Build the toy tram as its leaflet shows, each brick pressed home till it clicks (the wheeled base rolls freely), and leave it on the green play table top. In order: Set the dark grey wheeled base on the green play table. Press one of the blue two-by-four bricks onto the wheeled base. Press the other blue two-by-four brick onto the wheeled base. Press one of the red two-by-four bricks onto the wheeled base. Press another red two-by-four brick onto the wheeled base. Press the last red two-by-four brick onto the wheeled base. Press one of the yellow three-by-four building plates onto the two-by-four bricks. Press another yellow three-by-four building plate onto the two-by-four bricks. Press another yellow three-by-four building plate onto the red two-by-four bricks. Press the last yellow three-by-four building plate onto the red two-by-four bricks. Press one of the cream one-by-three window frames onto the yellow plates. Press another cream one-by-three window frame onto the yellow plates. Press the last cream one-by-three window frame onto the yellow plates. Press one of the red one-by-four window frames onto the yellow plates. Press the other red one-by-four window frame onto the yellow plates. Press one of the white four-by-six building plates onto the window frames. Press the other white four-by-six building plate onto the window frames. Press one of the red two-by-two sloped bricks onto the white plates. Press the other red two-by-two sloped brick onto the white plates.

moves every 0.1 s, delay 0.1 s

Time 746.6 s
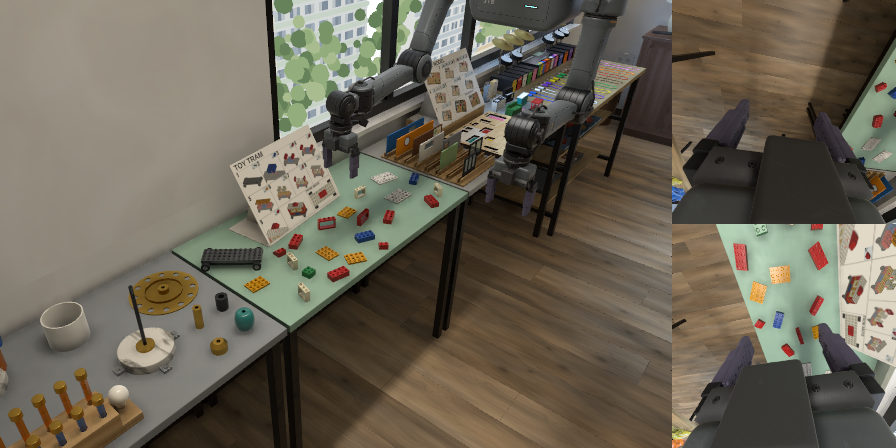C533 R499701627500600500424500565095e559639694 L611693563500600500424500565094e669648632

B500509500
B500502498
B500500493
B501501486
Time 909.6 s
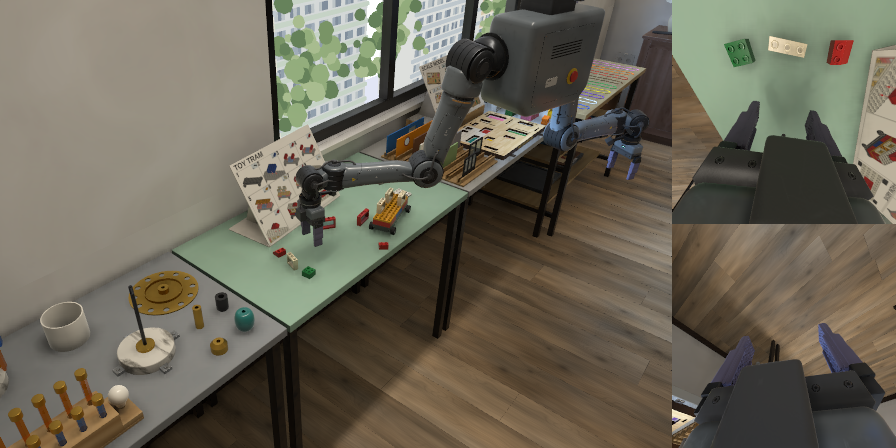C533 R775755733500600500534500406095e693700699 L473755610501600501447500585067e563697626

L466505474
L479503484
L490503492
L496501497
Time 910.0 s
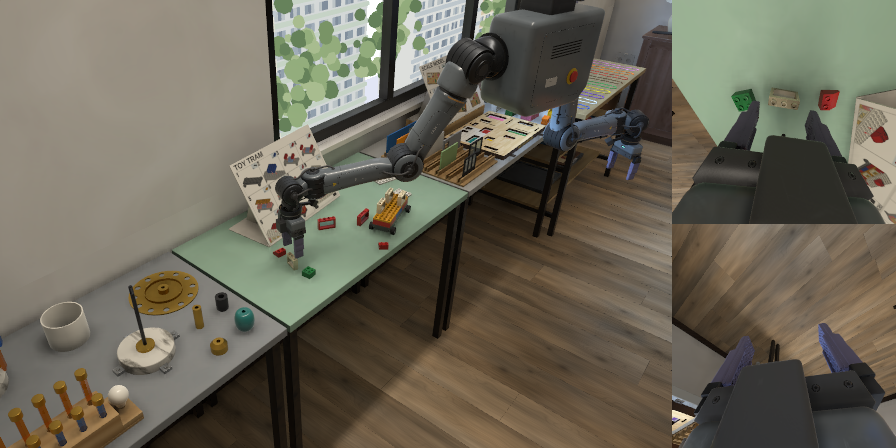C533 R774755733500600500534500406095e693700699 L460757600501600501447500585067e547690623

L498500499
hold
hold
hold
L500508500
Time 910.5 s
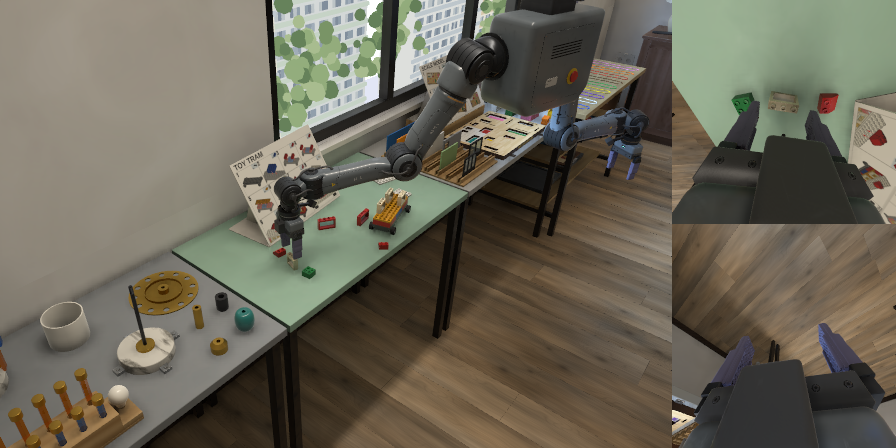C533 R775755733500600500534500406095e693700699 L459757600500600500447500585067e545689623

L500517499
L500521499
L500522499500500501479
L499517500
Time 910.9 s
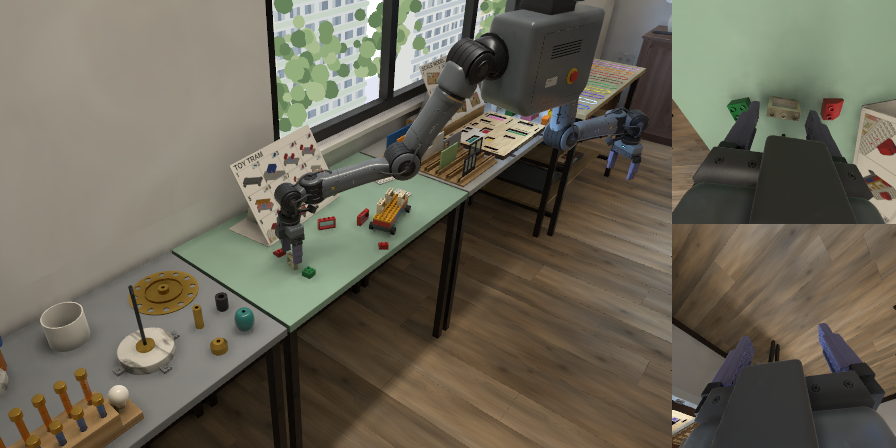C533 R775755733500600500534500406095e693700699 L460763600501600500448500585067e544688623

L500510500
L500505500
L500502500
hold
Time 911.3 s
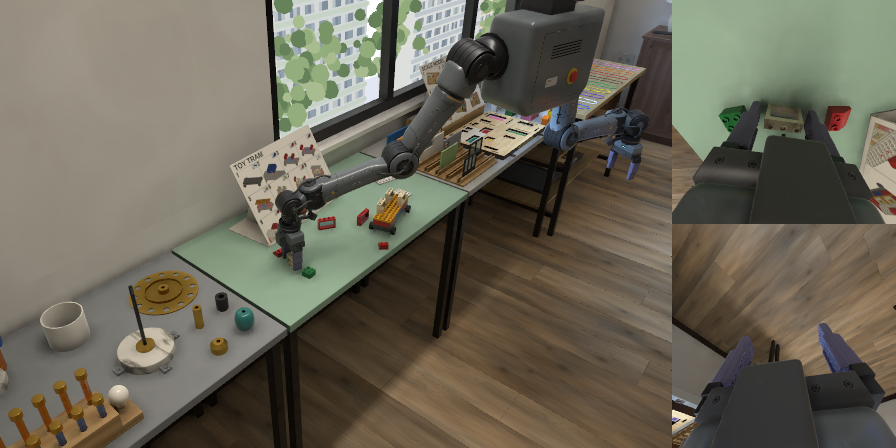C533 R774755733500600500534500406095e693700699 L459769600500600500447500585056e543688623

L500500500500500500490
L500500500500500500490
L500500500500500500490
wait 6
L502489501
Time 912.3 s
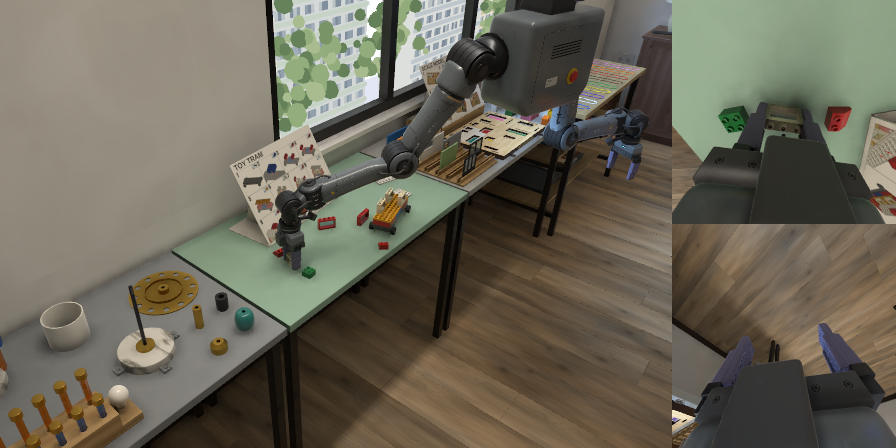C533 R775755733500600500534500406095e693700699 L459769600500600500447500585047e543688623

L506479504500501500500
L519475513500505499500
L533474522500508499500
L543478528500511500500
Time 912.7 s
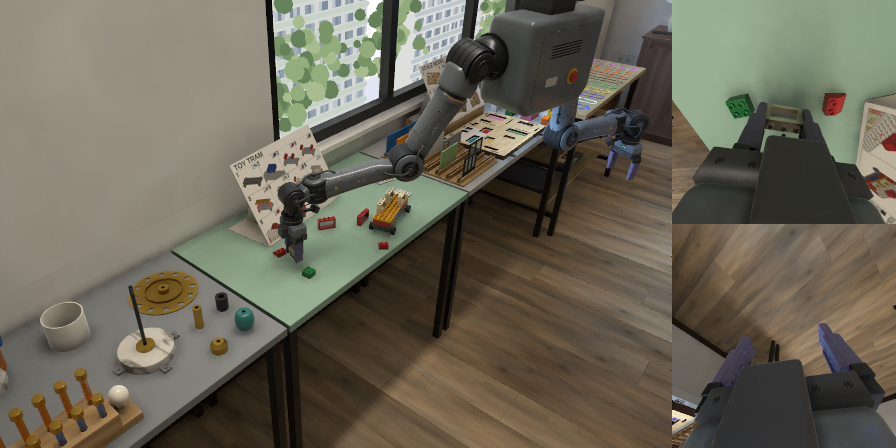C533 R774756733500600500534500406095e693700699 L463761602500600500450500587047e549691624

L548483531500514500500
L549486533500516499500
L548487533500517499500
L548488532501518499500
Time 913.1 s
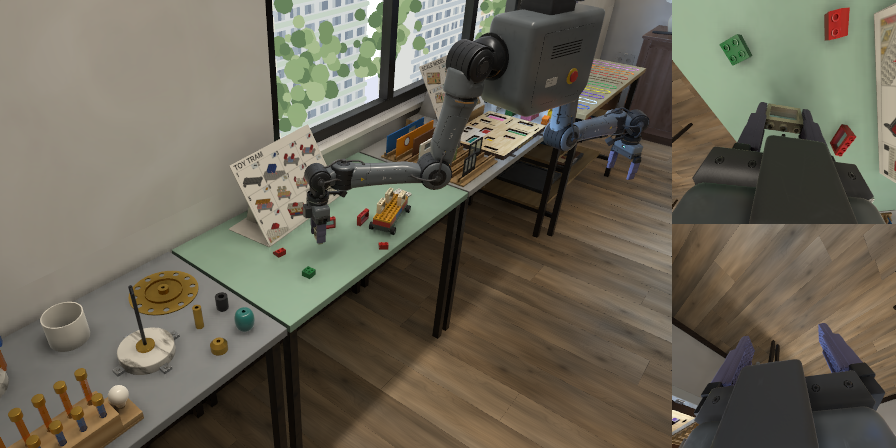C533 R775755733500600500534500406095e693700699 L483752616499600499469500595047e573699627

L549489533501519499500
L549489533500519499500
L549488532500519500500
L549488532500519500500
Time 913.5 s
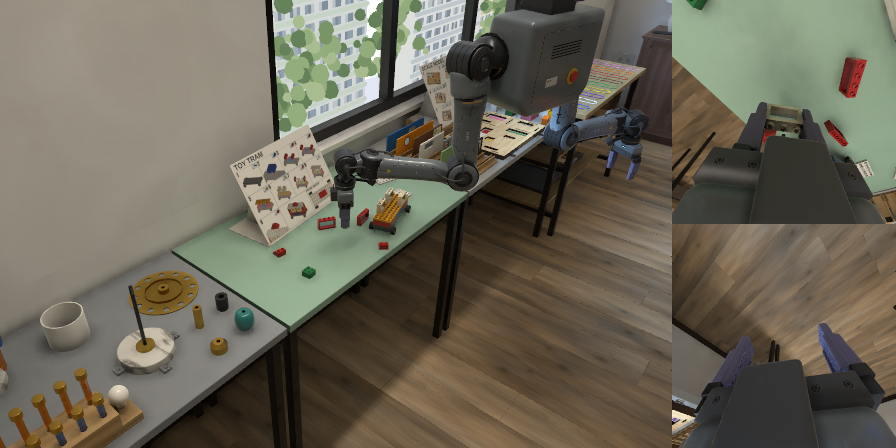C533 R775755733500600500534500406095e693700699 L504747630500600500496500600047e594700627

L548489533500519499500
L548490533501518499500e532489473
L549493533501516500500e527487465
L548502531500514500500
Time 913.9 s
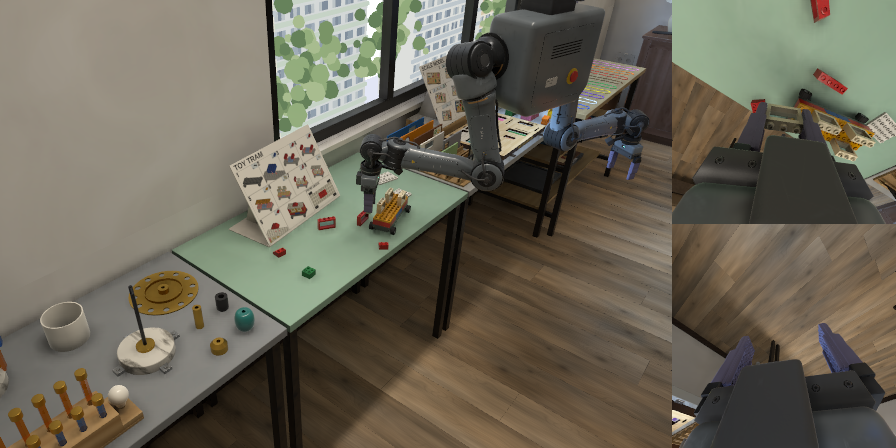C533 R775755733500600500534500406095e693700699 L525742645500600500524500597047e611696619

L544510529500512499500
L531518522501508499500
L517522512501504500500
L507519505
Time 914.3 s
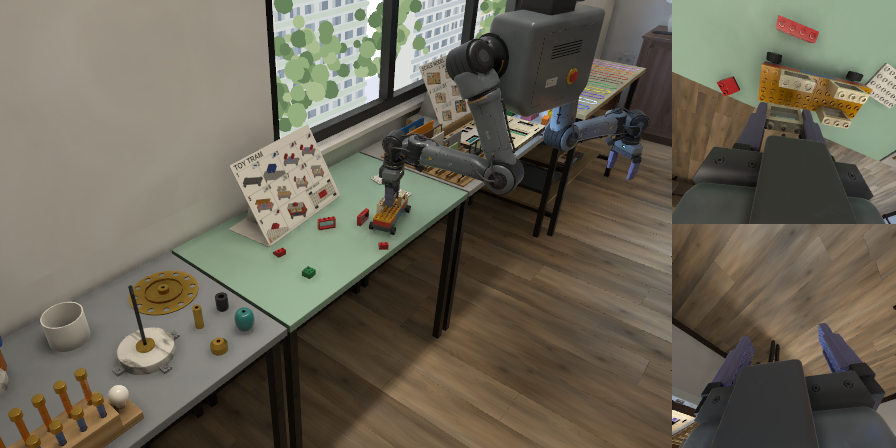C533 R775755733500600500534500406095e693700699 L543745657500600500540500591047e618691606

L502512501500501500500
L500507500
L499504500
L500503500
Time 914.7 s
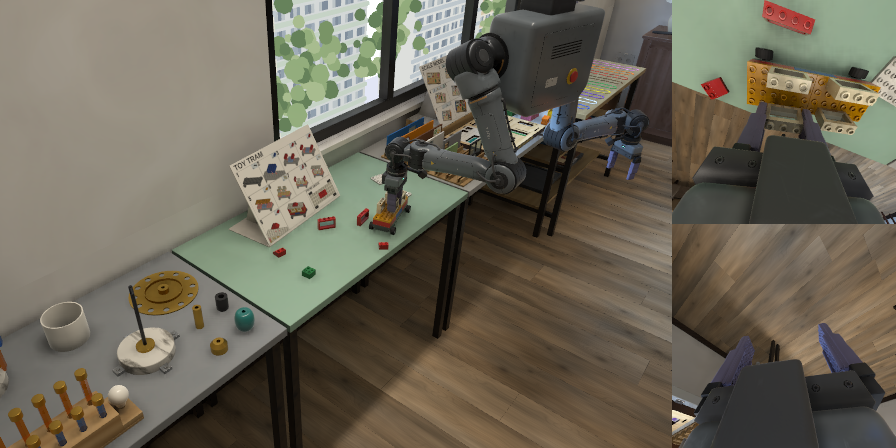C533 R775755733500600500534500406095e693700699 L545751658500600500542500591047e619691606

hold
hold
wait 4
L499500499
L499501499
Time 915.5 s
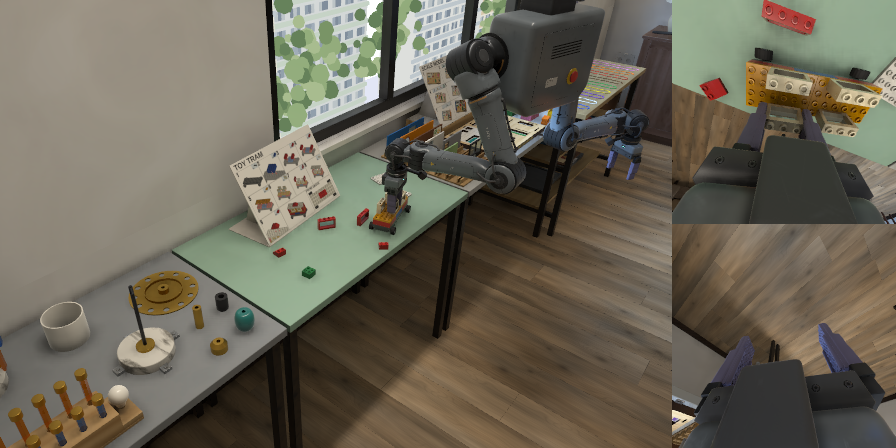C533 R775755733500600500534500406095e693700699 L545752658500600500542500591047e619691606

L500501499
L500501499
L500502499
L500503499
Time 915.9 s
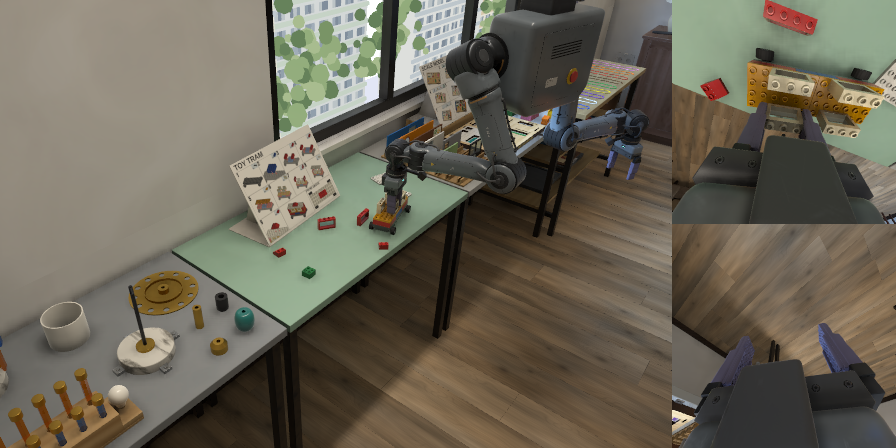C533 R775755733500600500534500406095e693700699 L545752658500600500542500591047e619691606

L500502500
L500502500
L500503500
L501504499
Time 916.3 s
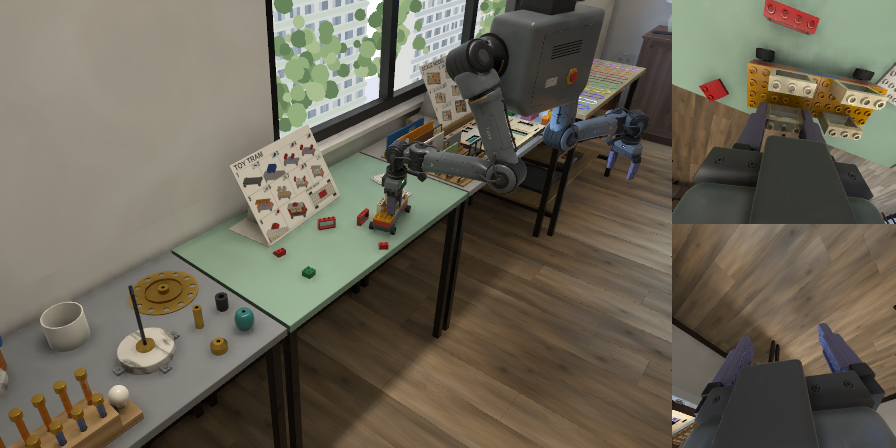C533 R775755733500600500534500406095e693700699 L545754658500600500542500591047e619691607

L502506499
L503507499
L503506499
hold
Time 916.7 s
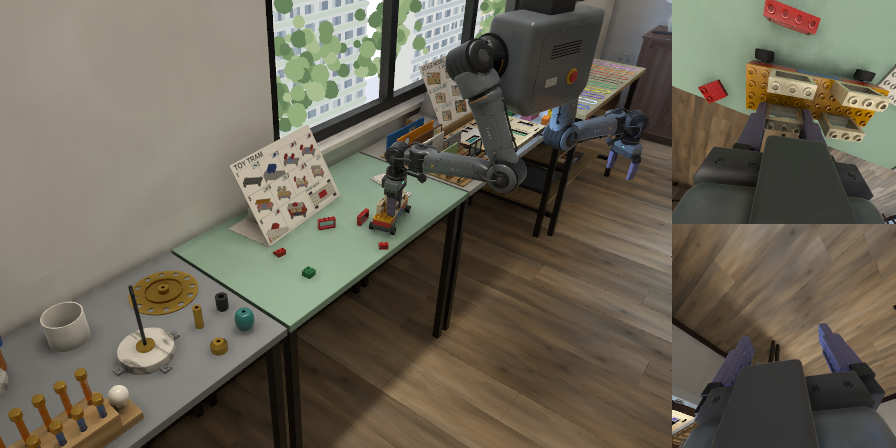C533 R774755733500600500534500406095e693700699 L545754658499600500542500591047e620690607

L503505499499500499500
hold
hold
hold
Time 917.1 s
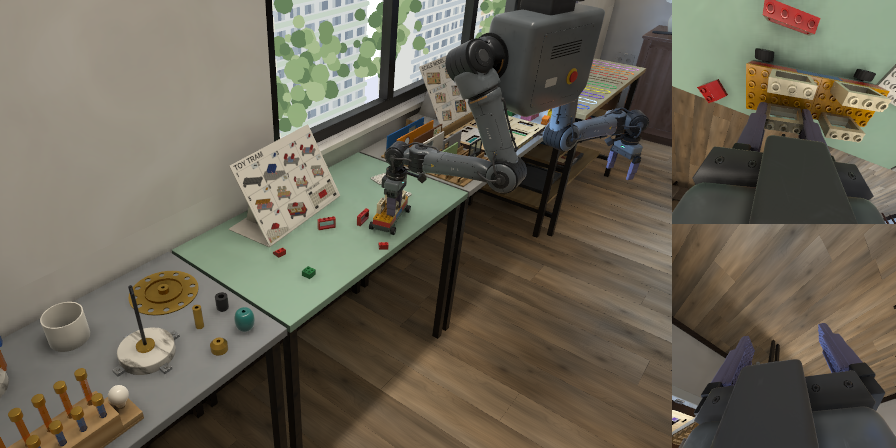C533 R774756733500600500534500406095e693700699 L545754658500600500542500591047e620691607

L501503499
L500500500500500500510
hold
hold
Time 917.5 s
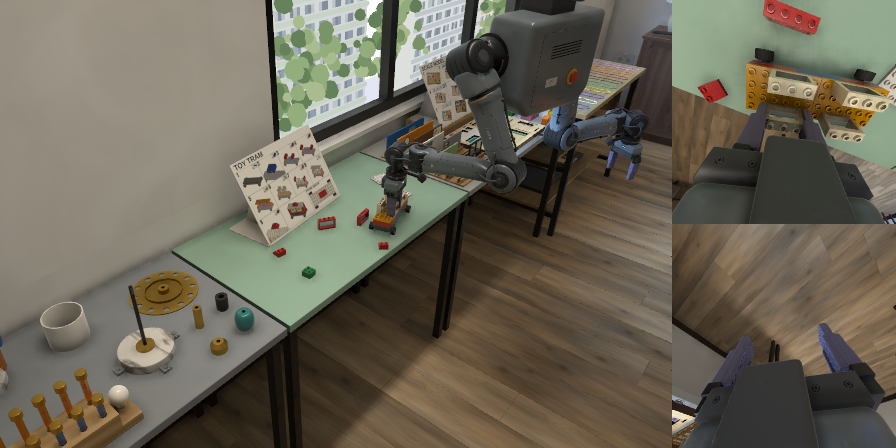C533 R774755733500600500534500406095e693700699 L545754658500600500542500591047e619691607

hold
hold
hold
L500498500
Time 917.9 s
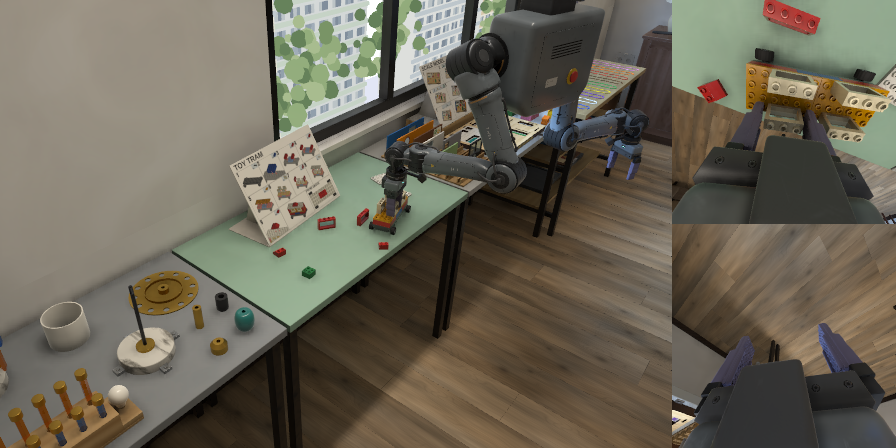C533 R775755733500600500534500406095e693700699 L545754658500600500542500591057e619691607

L500489500
L499479500500499500527
L493474500500496500500
L484476500500491500500
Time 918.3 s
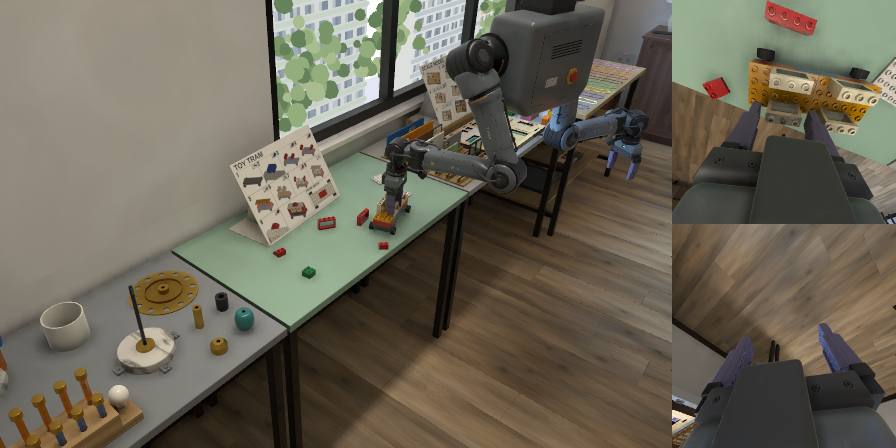C533 R775755733500600500534500406095e693700699 L545750658500600500541500591071e619691606

L467485501500480500500
L453495502500469499500
L449501502500462499500
L451503501499460500500
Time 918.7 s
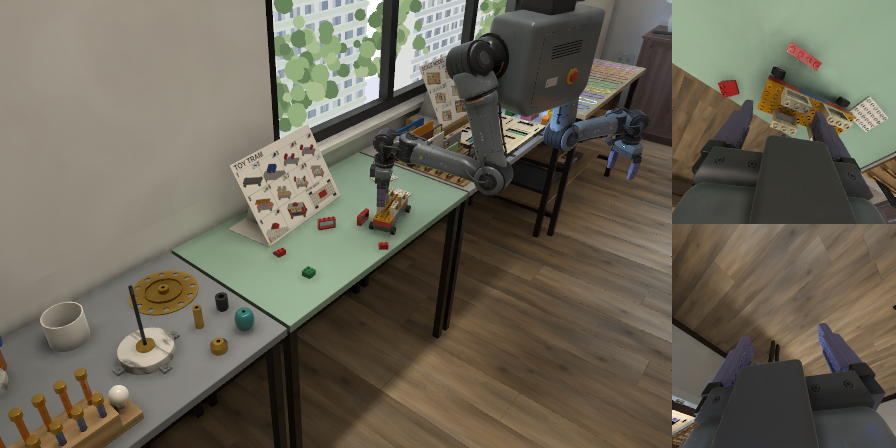C533 R775755733500600500534500406095e693700699 L531743658500600500513500599084e609696613

L454504500499459500500
L456503500500459501500
L456503501500459501500
L458503501500460500500
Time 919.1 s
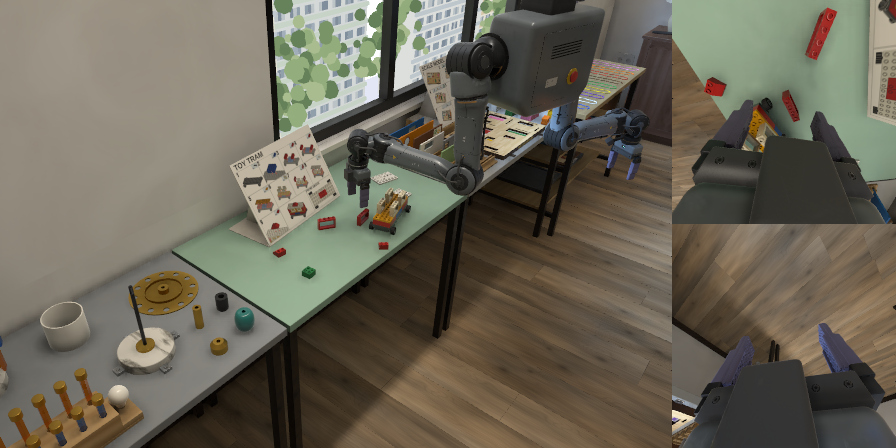C533 R775755733500600500534500406095e693700699 L511744658500600500452500588084e590700620

L457503501500460500500
L457503501499459501500
L455503501499459501500
L453503501500460500500
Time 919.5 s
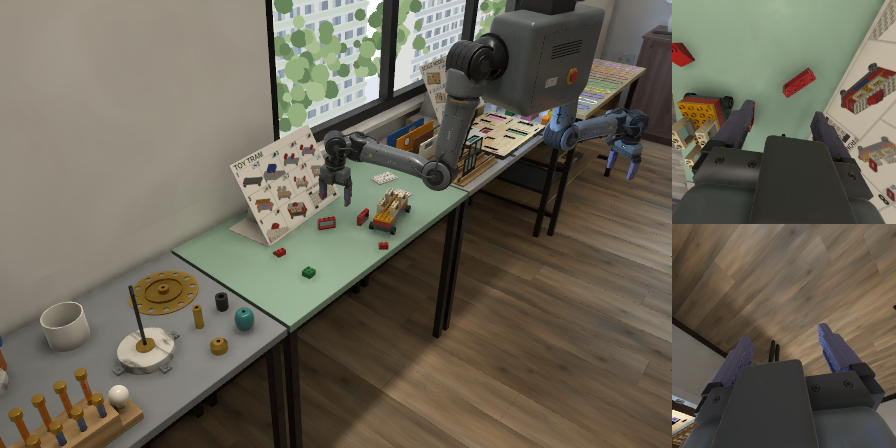C533 R775755733500600500534500406095e693700699 L491746658500600500409500542084e572699626

L451503501500462500500
L451503501500465501500
L461503501500474501500
L475502501500484500500
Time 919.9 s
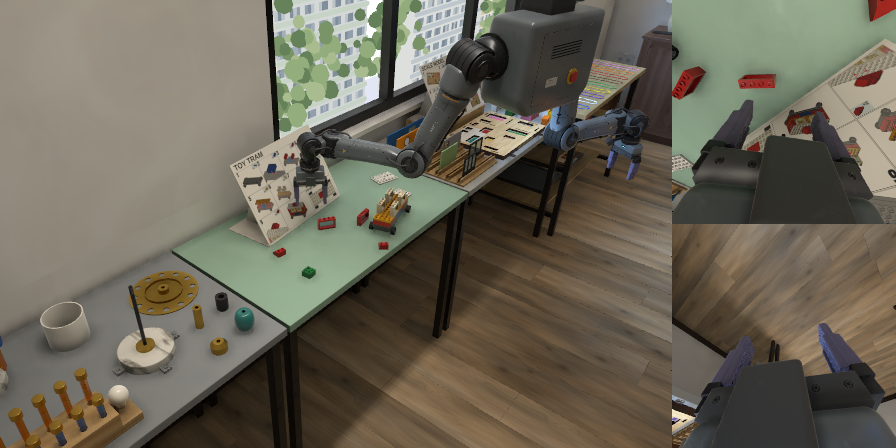C533 R774755733500600500534500406095e693700699 L470747658500600500401500485084e553693637

L488501500500493500500
hold
hold
hold
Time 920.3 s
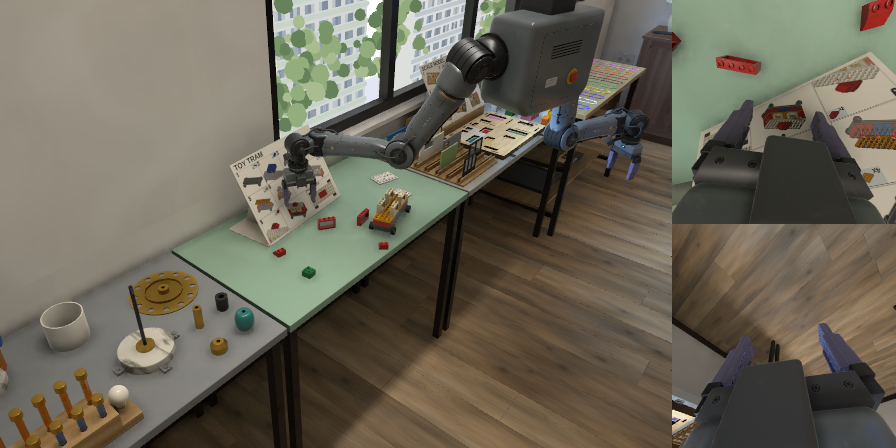C533 R774755733500600500534500406095e693700699 L463748658501600501405501470084e547689642

B499499500
B494493500
B484482500
B474471500
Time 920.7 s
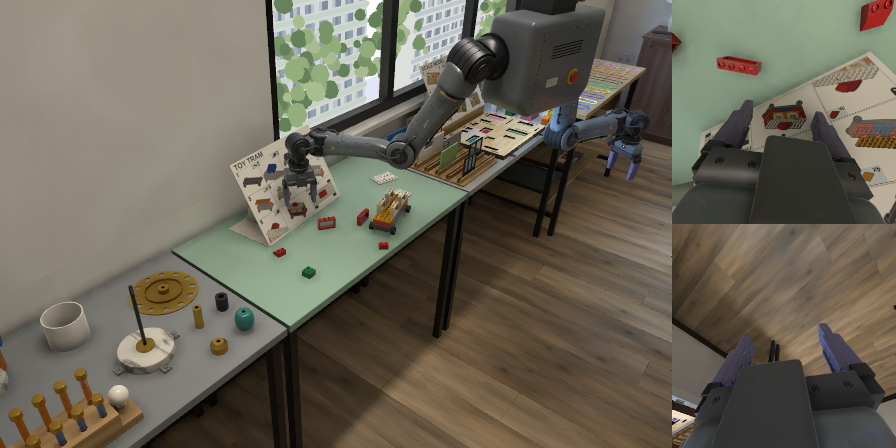C533 R775756733500600500534500406095e694700699 L464747658500600501405500470084e548689642

B469466500
B471468500
B480477500
B491490500
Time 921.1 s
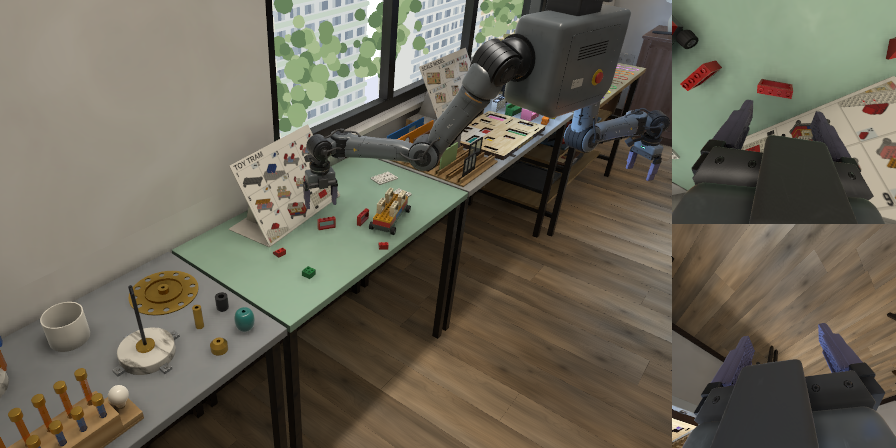C533 R795755730500600500534500406095e712700697 L483748656501600501404501470084e566689640

hold
hold
hold
hold
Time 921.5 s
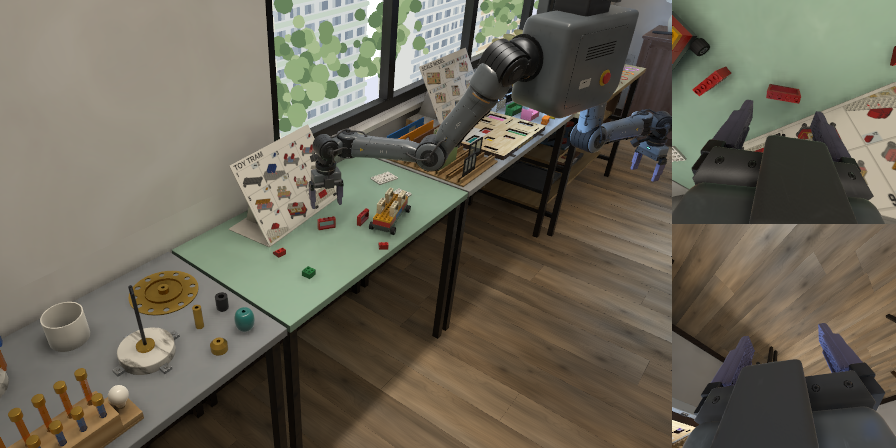C533 R797756730500600500534500406095e716700696 L485748656500600501404500470084e570689639

hold
hold
L500510500
L501520500
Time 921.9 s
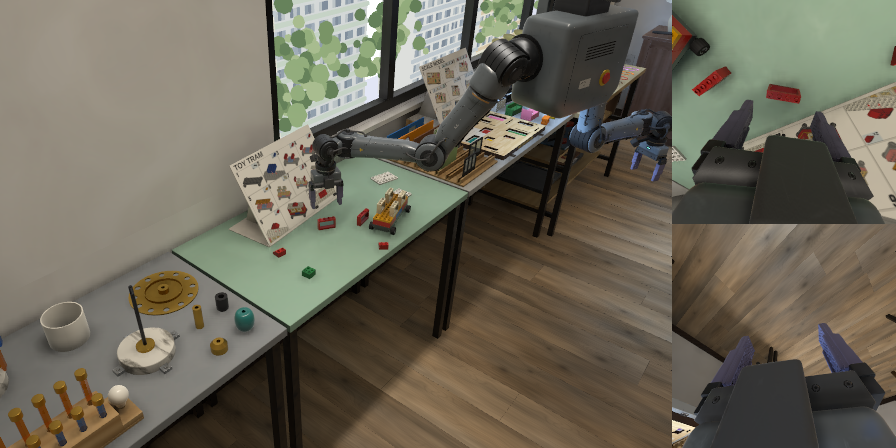C533 R797755730500600500534500406095e716700696 L486748656500600501404500470084e570689639

L502521501499500500500
L500517501
L499510500
hold
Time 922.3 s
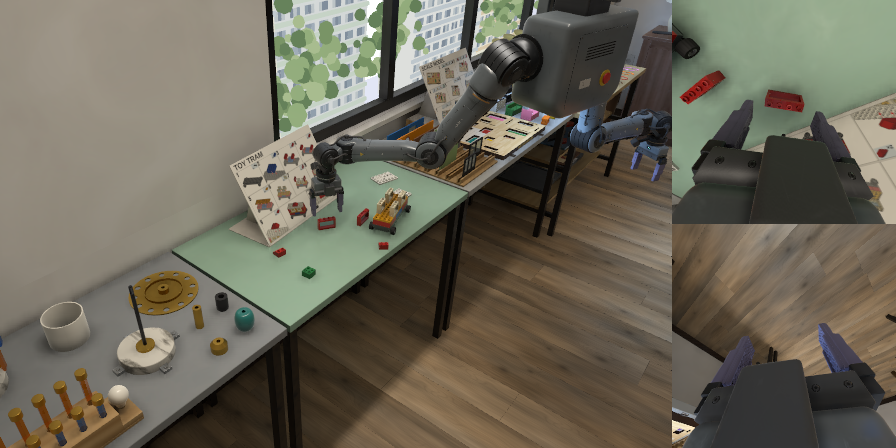C533 R797755730500600500534500406095e716700696 L486756656500600500404500470084e570689643

hold
hold
L500509500
L500517500
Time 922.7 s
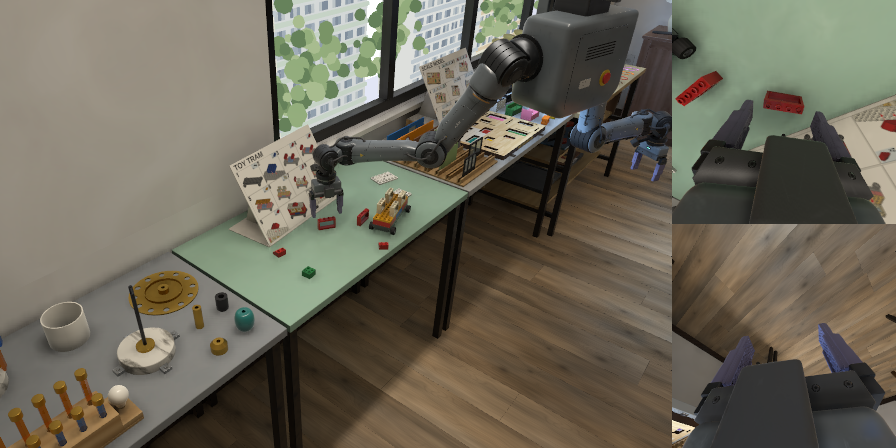C533 R797755730500600500534500406095e716700696 L486757656500600500404500470084e570689643

L500521500
L500522500500499501477
L500517500
L500511500501500500500
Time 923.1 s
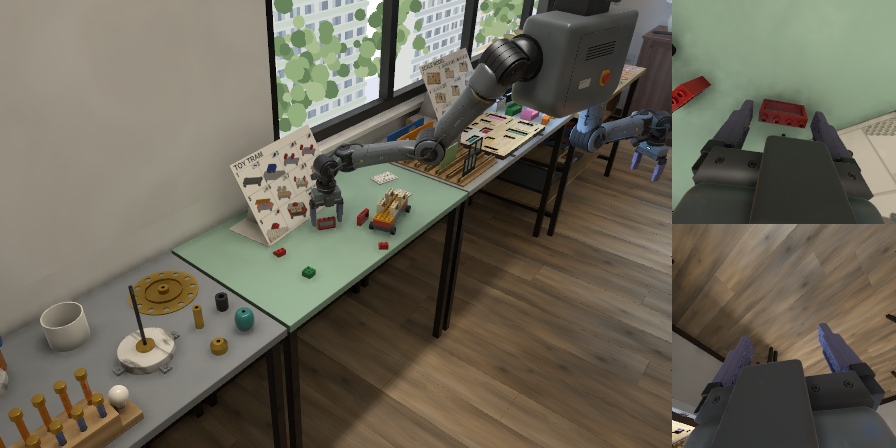C533 R797755730500600500534500406095e716700696 L486767656500600500405500470084e569688647

L500505500
hold
L500500500
L500500500499500500460
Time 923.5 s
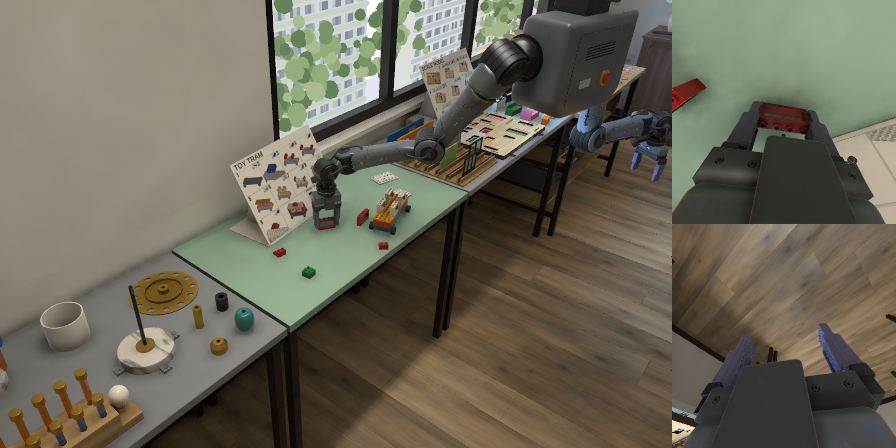C533 R797755730500600500534500406095e716700696 L486769656500600501405500470063e569687648

L500500500500500500490
L500500500500500500490
L500500500500500500490
hold
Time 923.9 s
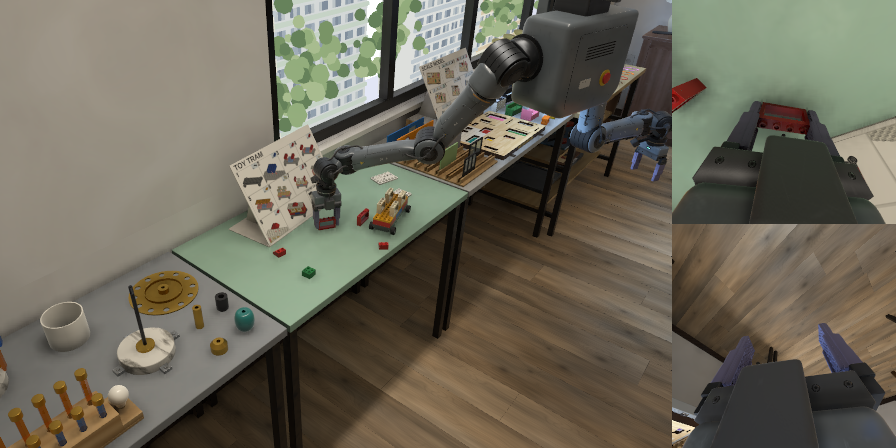C533 R797755730500600500534500406095e716700696 L486769656500600500405500470063e569687648

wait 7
L501491499500501500500
L505480498500502500500
L519475497500506500500
L534474495500513500500
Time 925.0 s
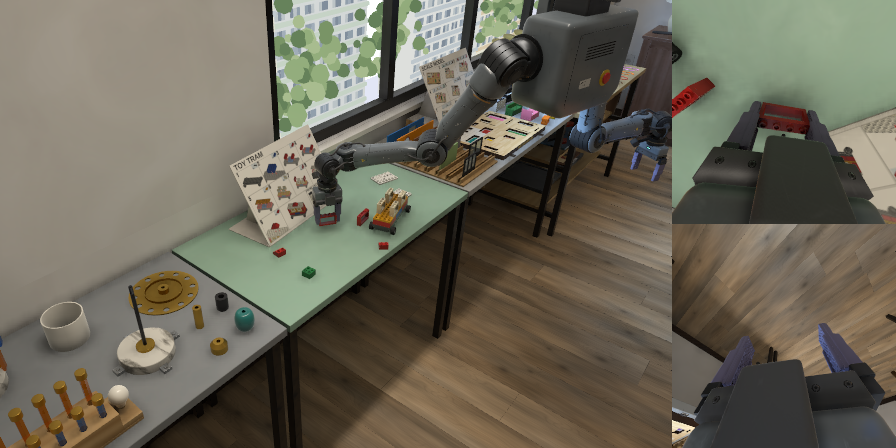C533 R797755730500600500534500406095e716700696 L488763655499600500404499472063e571689646

L546476494500519499500
L551478494500523499500
L553481494500526499500
L553484493500527499500
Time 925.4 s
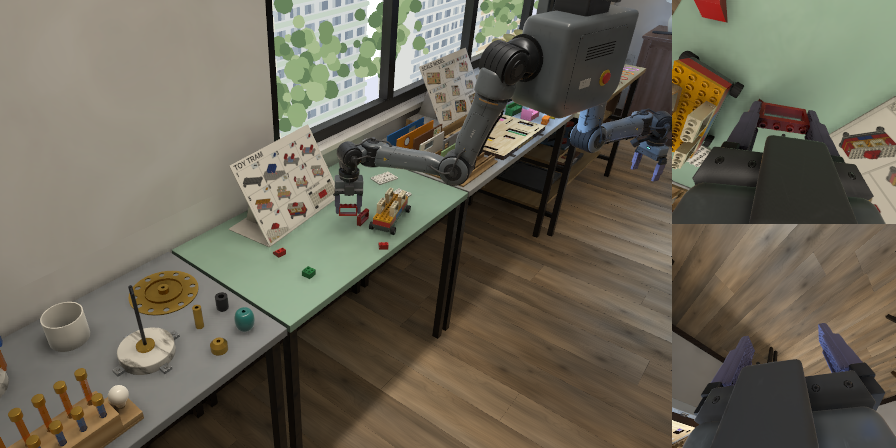C533 R797755730500600500534500406095e716700696 L508752653499600500400499502063e588698631

L553488493500525499500
L550492493500522499500
L538500494500516499500
L525506496500509499500
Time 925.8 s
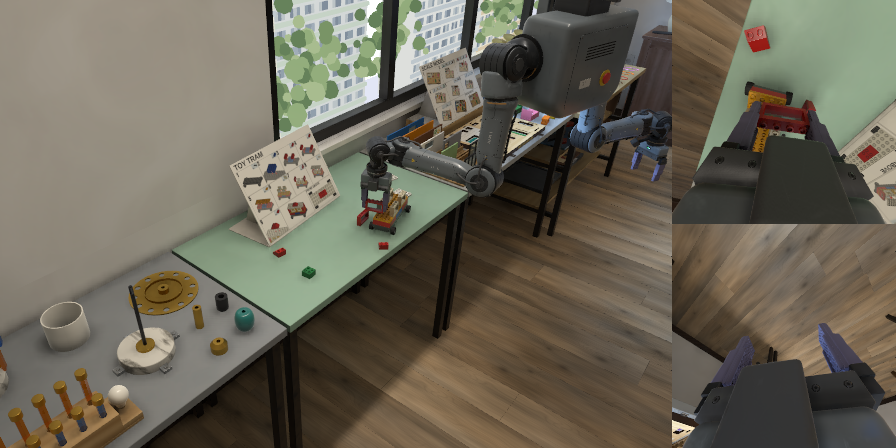C533 R797755730500600500534500406095e716700696 L530747650500600500407499537063e607700616

L512509499500504500500
L503509500
L500507500
L499504500
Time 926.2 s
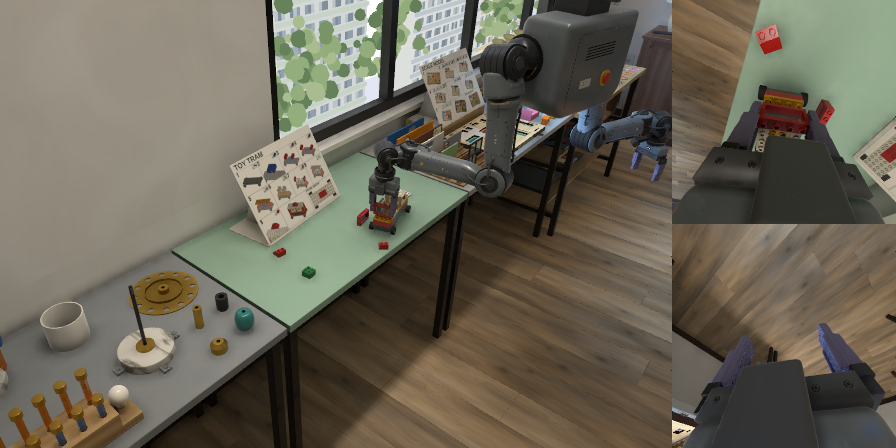C533 R797755730500600500534500406095e716700696 L534751650500600500409500542063e614700615

L500503500
hold
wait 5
L500500499
hold
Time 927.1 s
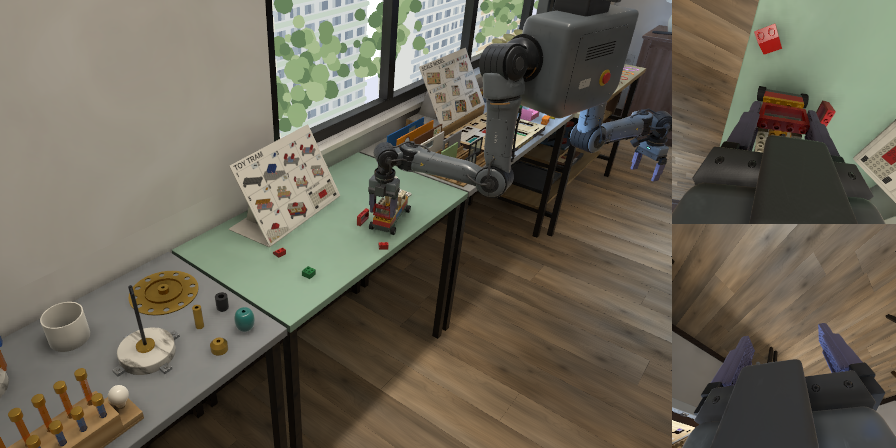C533 R797755730500600500534500406095e716700696 L534752650500600500409500542063e614700616

L500501498500499500500
L500501498
L500501499
L500502500
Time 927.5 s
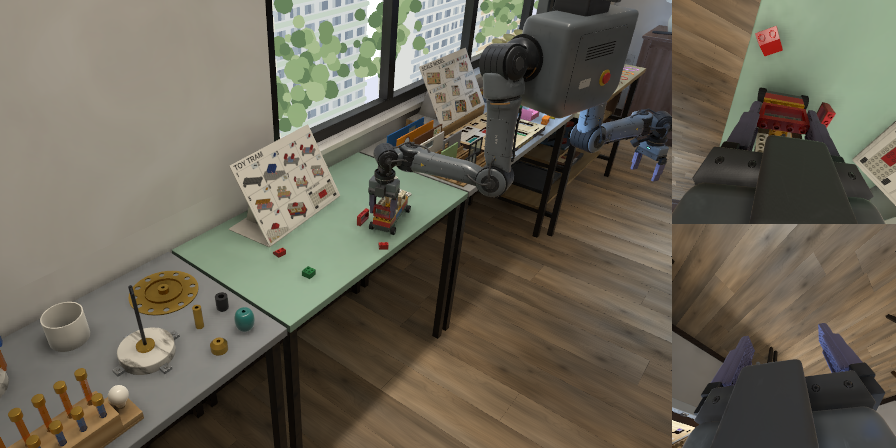C533 R797755730500600500534500406095e716700696 L534752649500600500409500541063e615700616

L500502500
L500502500
L500502500
L500503500
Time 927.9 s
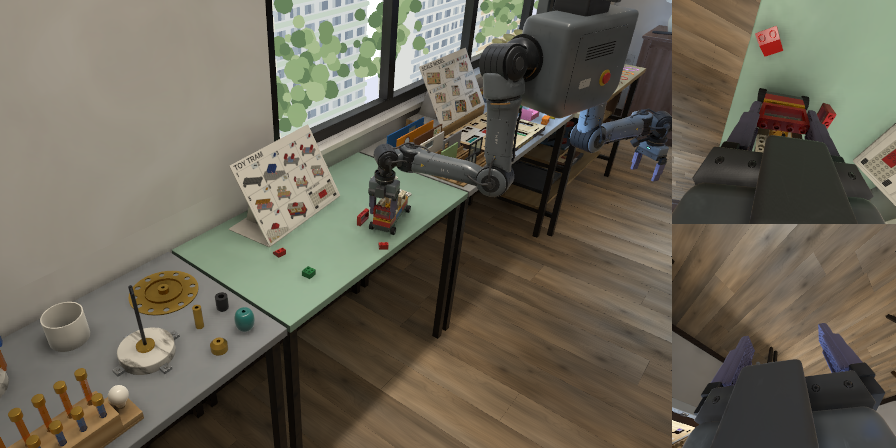C533 R797755730500600500534500406095e716700696 L534753649500600500409500541063e615700617

L501503499
L501504499
L502505500
L503506500
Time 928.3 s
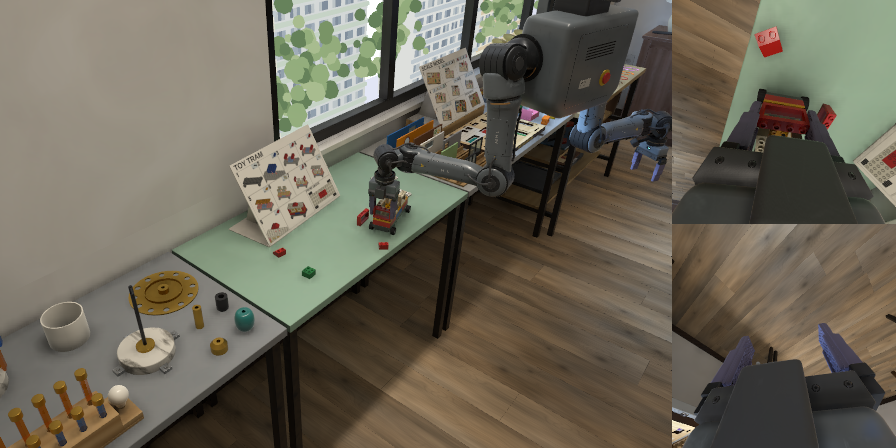C533 R797755730500600500534500406095e716700696 L534754649500600500409500541063e615700617

L503507500
L503507500
L503506499
hold
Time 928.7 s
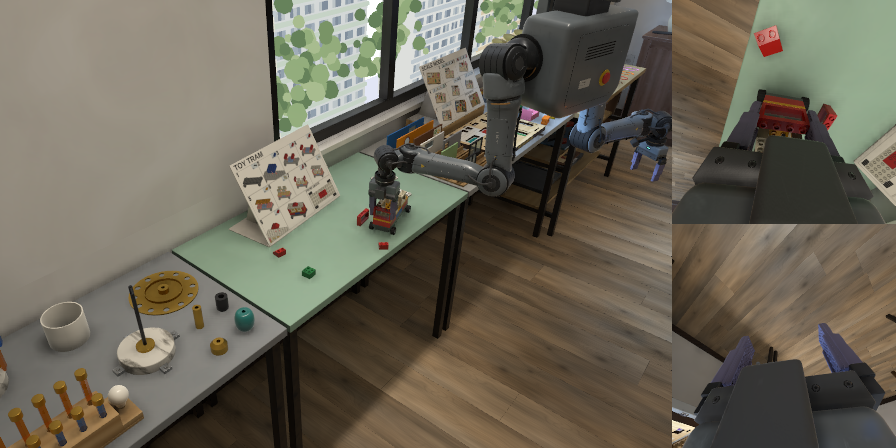C533 R797756730500600500534500406095e716700696 L534754649500600500409499541063e616700617

hold
hold
hold
hold
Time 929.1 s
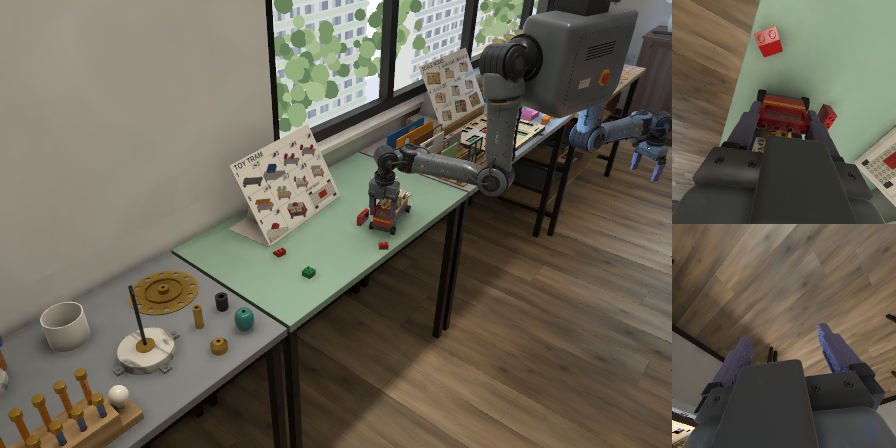C533 R797756730500600500534500406095e716700696 L534754649500600500409500541063e616700617

L502503500
L500500501500500500510
hold
hold
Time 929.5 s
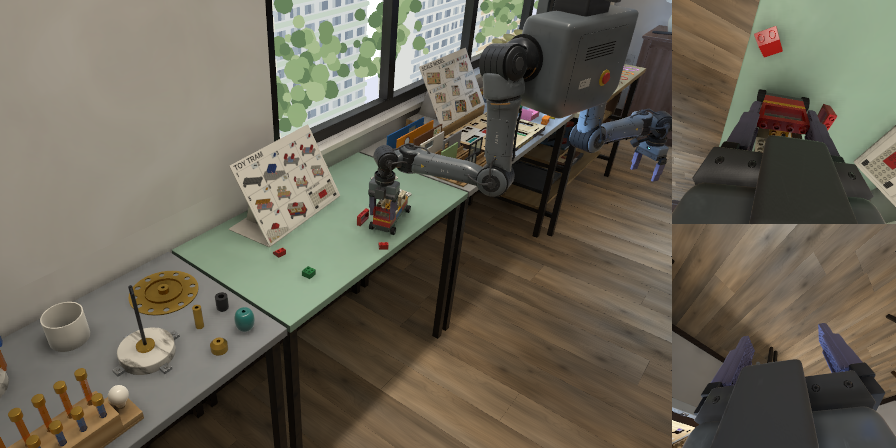C533 R797755730500600500534500406095e716700696 L534754649500600500409500541063e615700617

hold
hold
hold
L500498500
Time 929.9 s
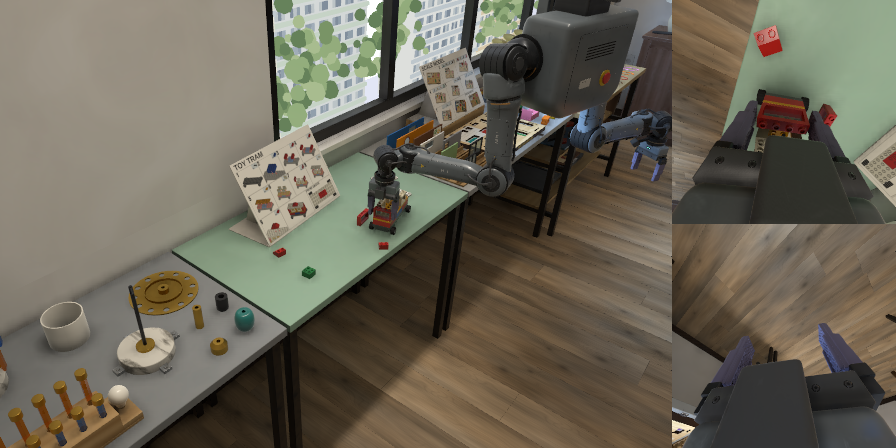C533 R797755730500600500534500406095e716700696 L534754649500600500409499541073e615700617

L500488500
L499479500500501500511
L495475503500508500500
L492477508500518499500
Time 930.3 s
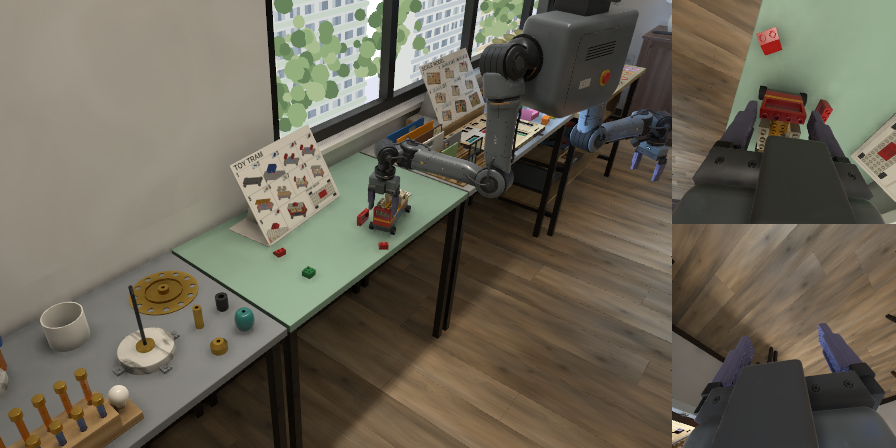C533 R797755730500600500534500406095e716700696 L534748649500600500410499543073e614699614

L489485512500529499500
L488494514500537500500
L488499514500541500500
L489501513500541500500
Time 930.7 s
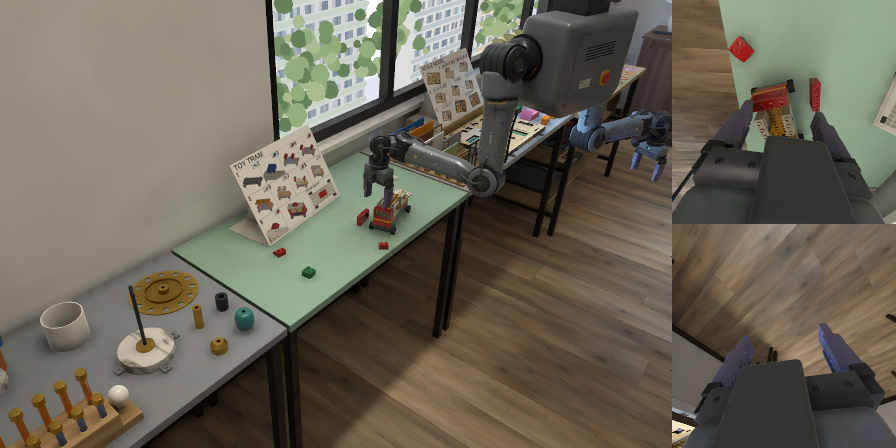C533 R797755730500600500534500406095e716700696 L529742655500600500440500580084e608700615

L488502512500541500500
L488504512500541500500
L488506513501540500500
L489510514501540500500
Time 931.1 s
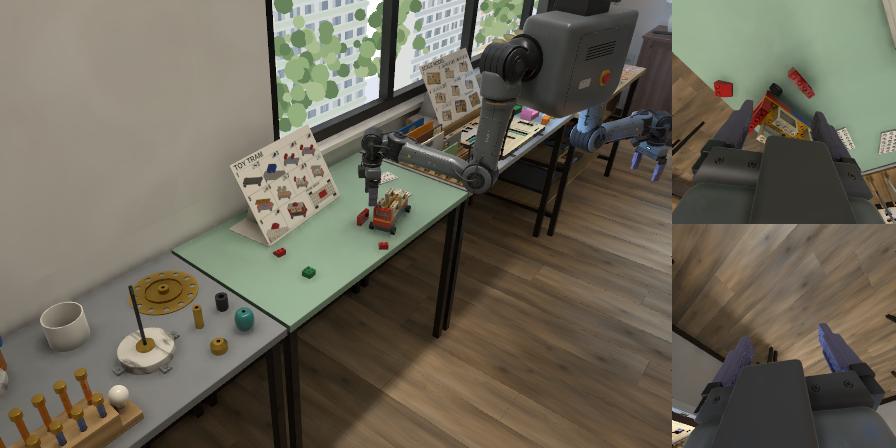C533 R797755730500600500534500406095e716700696 L524744660500600500499500600084e605700622

L488519514500537501500
L489527512500531501500
L493526508500518500500
L497519503500507500500
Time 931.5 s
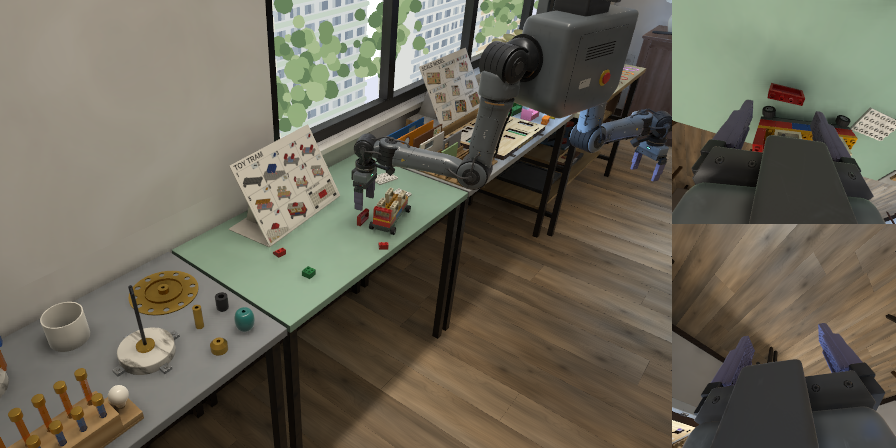C533 R797755730500600500534500406095e716700696 L519753666500600500549500587084e602700629

L499511500
hold
L500501500
hold
